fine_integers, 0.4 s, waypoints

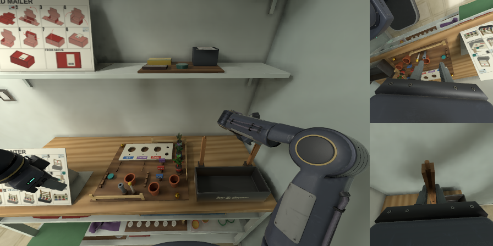R 504 -374 285, 0 -82 -58, -100 0 0, 19. L 274 417 321, 23 -11 -97, 42 91 0, 40. Base. Camera 59 0 719, 81 -1 -59, -1 -100 0
50361,-37356,28516,16433,-16479,8559,1916,27386,41690,32149,6158,28220,-833,3995,0,0,0

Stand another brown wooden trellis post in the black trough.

50441,-37272,24477,16498,-16511,8505,9,27406,41692,32144,6157,28220,-844,3995,-1,-1,0
